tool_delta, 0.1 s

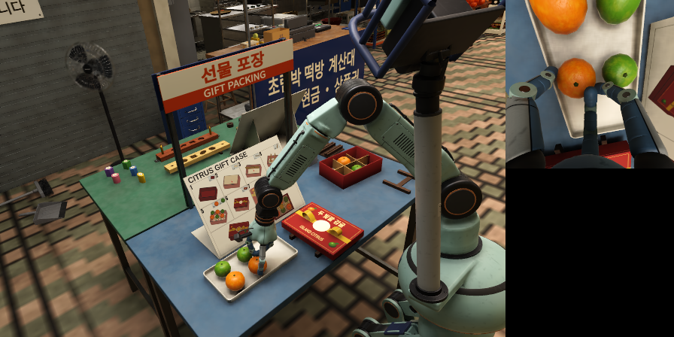R -54 835 832, -18 98 0, -3 -1 100, 41, tips 0 -59 150, 11 10 148, 11 -5 127. Base. Camera 877, -5 52 85, 100 9 0

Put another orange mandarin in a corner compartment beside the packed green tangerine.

R501500496500500500485t500513500i498492498m498497500 B500500500
